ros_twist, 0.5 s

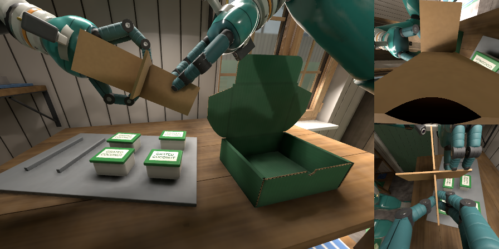R 422 -40 231, -1 74 -68, 100 0 -1, 0, tips 0 -7 145, 12 6 146, -12 7 146. L 465 19 236, 3 -91 -42, -7 42 -91, 48, tips 0 34 131, 12 -31 131, -12 -31 131. Base. Head -10 22. Camera 196 -16 244, 92 -16 -37, -17 -99 0

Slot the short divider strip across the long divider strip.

right_twist: {linear: {x: 0.000, y: 0.000, z: 0.000}, angular: {x: 0.00, y: 0.00, z: 0.00}}
right_gripper: {position: 0.000}
right_thumb: {thumb_x: 0.000, thumb_y: 0.000, thumb_z: 0.000}
right_index: {index_x: 0.000, index_y: 0.000, index_z: 0.000}
right_middle: {middle_x: 0.000, middle_y: 0.000, middle_z: 0.000}
left_twist: {linear: {x: -0.001, y: 0.003, z: -0.004}, angular: {x: 0.00, y: 0.00, z: 0.00}}
left_gripper: {position: 0.033}
left_thumb: {thumb_x: 0.000, thumb_y: 0.007, thumb_z: 0.004}
left_index: {index_x: 0.000, index_y: -0.008, index_z: 0.002}
left_middle: {middle_x: 0.000, middle_y: -0.008, middle_z: 0.004}
cmd_vel: {linear: {x: 0.000, y: 0.000}, angular: {z: 0.000}}
head: {pan: 0.00, tilt: 0.00}
